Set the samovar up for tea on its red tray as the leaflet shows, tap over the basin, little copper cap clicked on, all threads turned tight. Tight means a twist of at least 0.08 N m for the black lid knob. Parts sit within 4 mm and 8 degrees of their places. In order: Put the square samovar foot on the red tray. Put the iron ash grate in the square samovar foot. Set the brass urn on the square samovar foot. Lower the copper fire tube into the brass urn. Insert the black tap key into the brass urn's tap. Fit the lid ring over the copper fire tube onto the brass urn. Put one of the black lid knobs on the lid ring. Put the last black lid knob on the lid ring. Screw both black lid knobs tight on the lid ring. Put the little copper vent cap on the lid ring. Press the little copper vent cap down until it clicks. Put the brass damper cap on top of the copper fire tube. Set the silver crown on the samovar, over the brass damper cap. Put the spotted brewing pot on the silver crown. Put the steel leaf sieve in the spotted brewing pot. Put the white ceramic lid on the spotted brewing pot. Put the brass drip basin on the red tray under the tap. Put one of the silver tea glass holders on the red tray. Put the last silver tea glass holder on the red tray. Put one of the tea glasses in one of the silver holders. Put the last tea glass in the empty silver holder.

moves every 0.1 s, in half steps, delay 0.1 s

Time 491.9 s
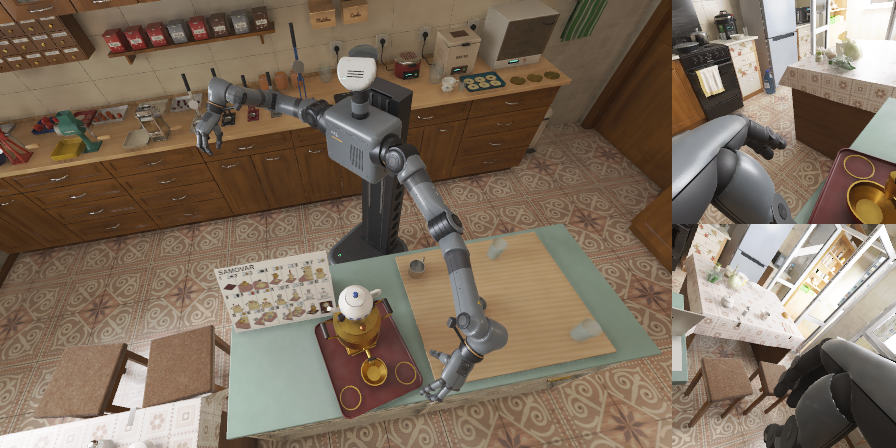C553 R369692490490598485445482418028t517525623i526569625m506569624r487540566e414702589 L557757299453587515532501595096t517513622i529395624m506394625r487460567e578718402

B500500571
L503500500500498500500 B500500576
L503500500 B500500579
R502498499 B500500580
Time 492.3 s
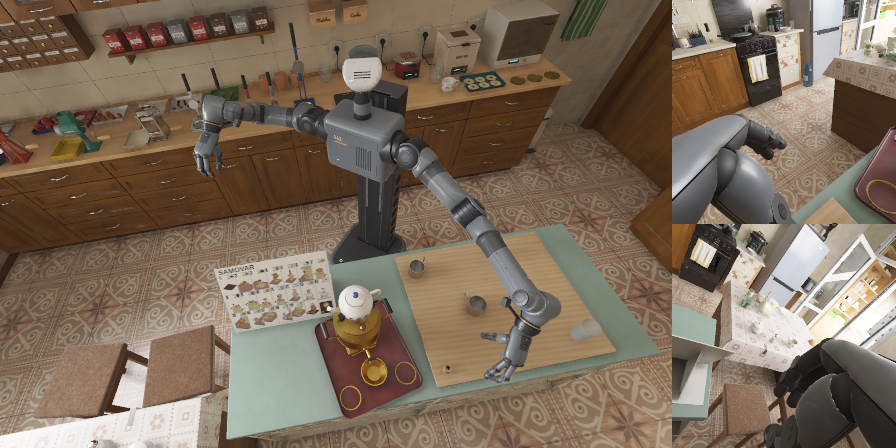C553 R378692458494598483464482408028t517525623i526569625m506569624r487540566e401702564 L603758312451587504510501599096t517513622i529395624m506394625r487460567e601718416

B500500578
B500500575
B500500570
B500500565
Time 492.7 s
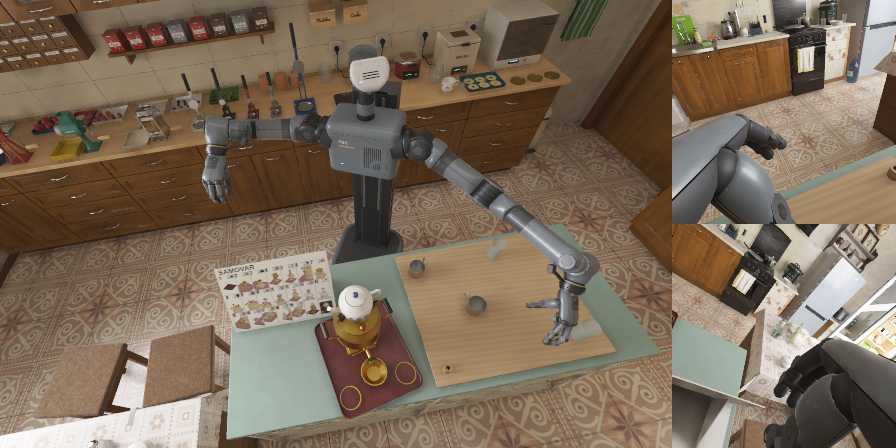C553 R396692426498598482486482403028t517525623i526569625m506569624r487540566e393702534 L649758336451587492487501599096t517513622i529395624m506394625r487460567e622718437

R500500503 B500500557
B500500548
L497498500 B500500537
R496500501 L496498498 B499500527
